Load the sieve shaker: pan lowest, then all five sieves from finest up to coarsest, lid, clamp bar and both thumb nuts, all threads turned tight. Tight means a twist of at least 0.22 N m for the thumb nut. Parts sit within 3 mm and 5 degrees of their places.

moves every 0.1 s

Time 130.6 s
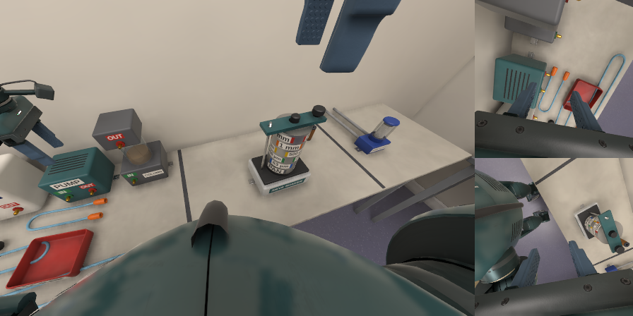C550 R516511286499600500496500600050e587472270 L379577316500600501539500408057e366535243 E493550

L462529475499498500500
L462529475
L462529475500499500500
L461529475
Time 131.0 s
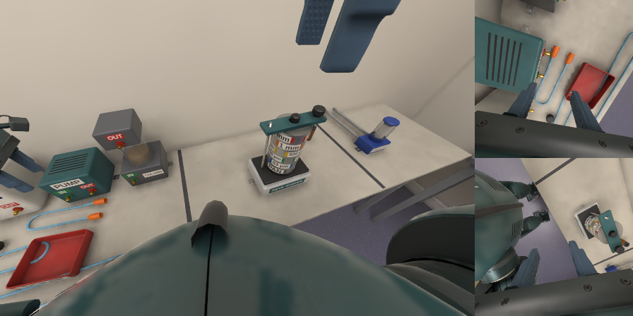C550 R516511286499600500496500600050e587472270 L362590304501600500540500409057e364537230 E493550

L461529475500498501500
L462528475
L462528475500499500500
L462529475500498500500
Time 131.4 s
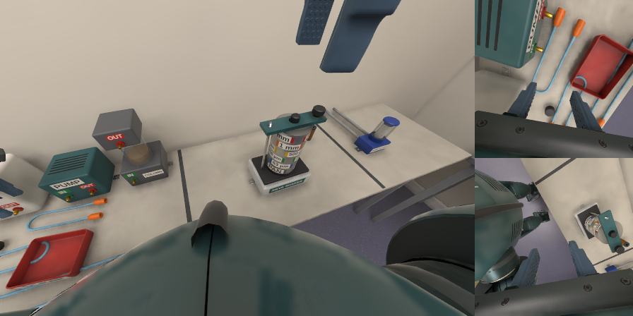C550 R516511286499600500496500600050e587471270 L347601295500600500542500409057e365537222 E493550

L462529475
L462529475501499500500
L462528475501499500500
L463527477500498501500
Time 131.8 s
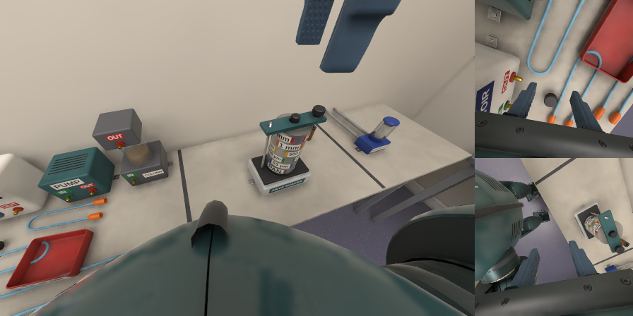C550 R516511286499600500496500600050e587471270 L330615283501600500544500410057e365538221 E493550

L471522482
L480514487
L490507494
L497502498
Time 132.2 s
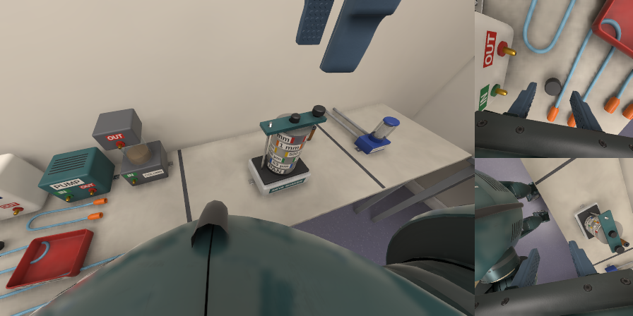C550 R516511286499600500496500600050e587472270 L318623276500600500545500411057e364540225 E493550

hold
hold
L497509498
L494519496
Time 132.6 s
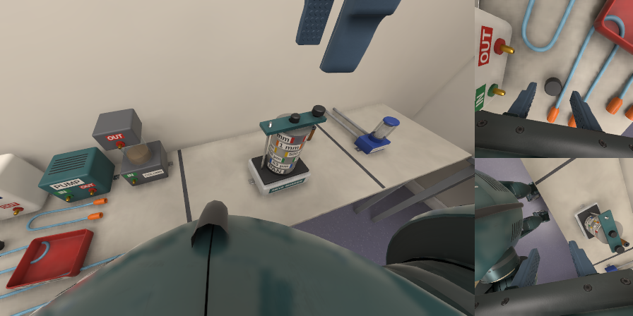C550 R516511286499600500496500600050e587472270 L317626275500600500545500411057e364540225 E493550

L495523498
L498521500
L500513500500499501500
hold
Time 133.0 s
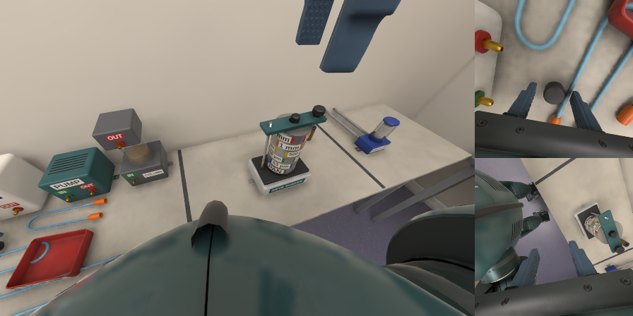C550 R516511286499600500496500600050e587471270 L316633275499600500546500411057e365543229 E493550

L501500500500500500500
L500499500500500500460
L500500500500500500460
L500500500500500500460
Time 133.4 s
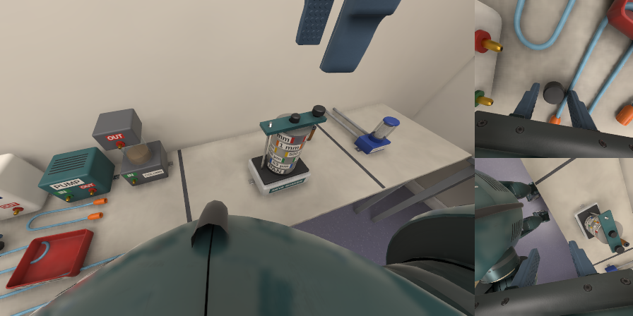C550 R516511286499600500496500600050e587471270 L316633275499600500546500411047e365543229 E493550

L500500500500500500460
L500500500500500500462
hold
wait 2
L504491502
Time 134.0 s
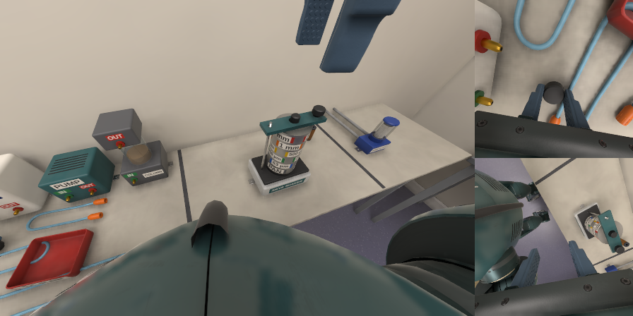C550 R516511286499600500496500600050e587472270 L316633275499600500546500411033e365543229 E493550

L510483503500498500500
L524479507500494500500
L539479512500491499500
L547481514500489499500
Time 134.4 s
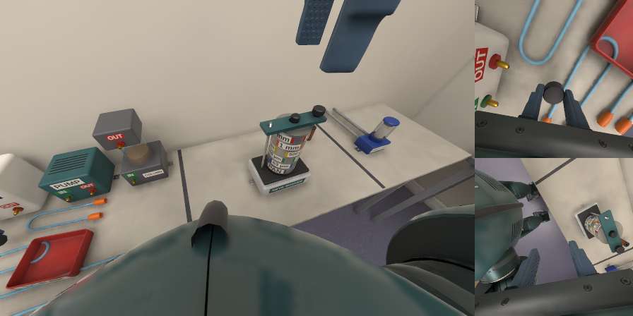C550 R516511286500600500496500600050e587471270 L327625278499600500553500415033e365539222 E493550

L549483514500488500500
L550483514500488500500
L550483514500488499500
L550483514500488499500
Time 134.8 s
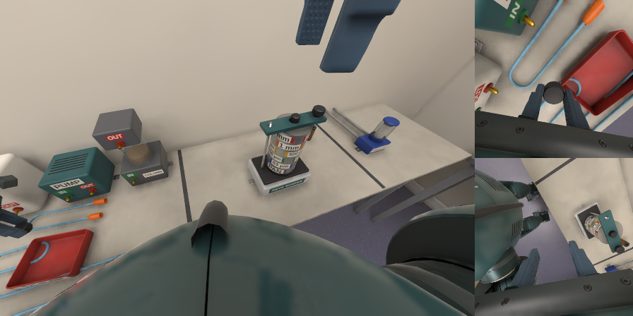C550 R516511286500600500496500600050e587471270 L349617285499600500567501426033e365536216 E493550

L550482514500489500500
L550482514500489500500
L550482514500488499500
L550483514500488499500
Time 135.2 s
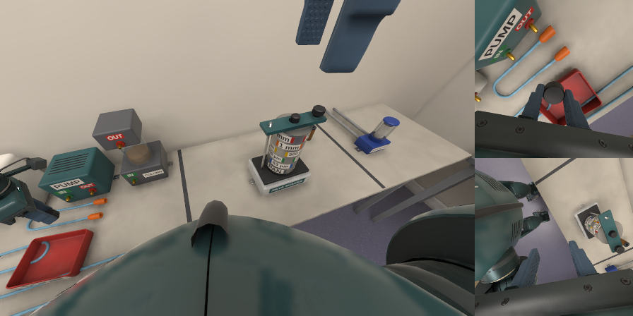C550 R516511286500600500496500600050e587471270 L371609291499600500579501439033e365536218 E493550

L549483514499488500500
L549482514499488500500
L549482514500488500500
L549483513500488500500e500504532
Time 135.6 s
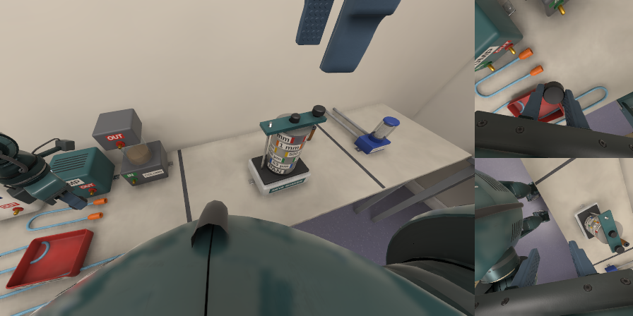C550 R516511286500600500496500600050e587471270 L393601297499600500589501454033e364539228 E493550

L549483514500489499500e502502537
L550483514500489499500
L550483514500488500500
L549482514500488500500
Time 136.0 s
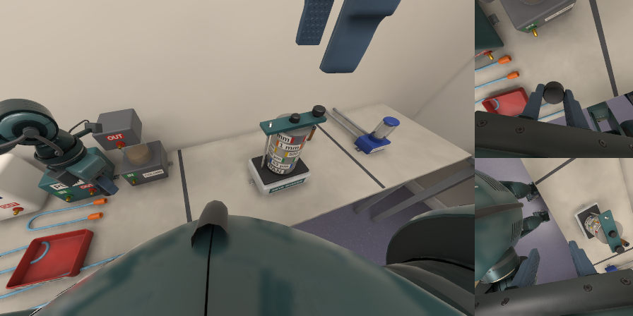C550 R516511286500600500496500600050e587471270 L415593303499600500595501470033e366540246 E493550

L549482514500488500500
L549483514500488500500e520495549
L550483514500488500500e525494549
L549483514500488500500e529494547
